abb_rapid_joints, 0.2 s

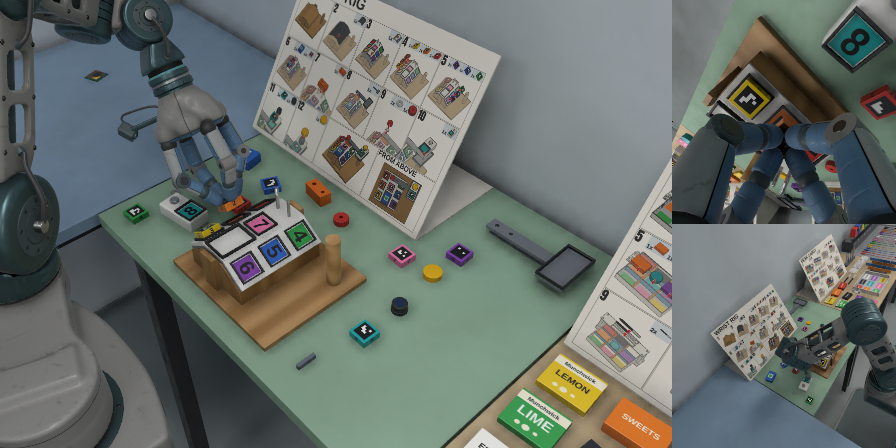R joints -71 34 22 112 53 56 -5, 420 170 96, 0 -57 -82, 100 0 0, 11, tips 0 -15 156, 15 0 156, 0 15 156, -15 0 156. Torso joints 576. Base. Camera 16 -527 747, 49 55 -67, 74 -67 -1
MoveAbsJ [-71.4,33.6,22.3,112.4,53.4,55.9,-4.8], vmax, fine, tool0;
g_MoveTo 10.9;
Set_thumb [0.0,-15.0,156.4];
Set_index [15.1,0.0,155.5];
Set_middle [0.0,14.9,156.3];
Set_ring [-15.1,0.0,156.3];
Set_torso [575.7];
Set_base [0.0,0.0,0.0];

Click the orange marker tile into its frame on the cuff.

MoveAbsJ [-71.3,33.3,23.0,112.3,53.8,55.7,-4.7], vmax, fine, tool0;
g_MoveTo 0.0;
Set_thumb [0.0,-9.0,153.4];
Set_index [7.1,0.0,151.6];
Set_middle [0.0,5.0,151.2];
Set_ring [-6.2,0.0,152.0];
